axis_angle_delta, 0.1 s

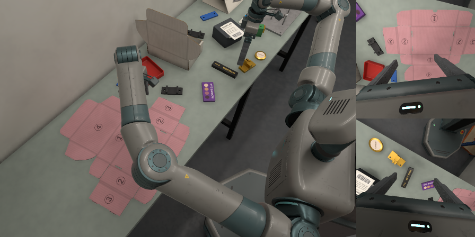R 348 -472 965, 3 15 -99, 0 99 15, 128. L 667 -60 969, 0 0 -100, 0 100 0, 128. Base. Camera 345 426 1825, 16 -49 -86, -94 -33 1

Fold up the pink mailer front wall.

right position: 0.6 1.7 -1.7; rotation: 0.90 -0.21 0.38 3.9
left position: 0.0 0.0 0.0
base: 0.0 0.0 0.0
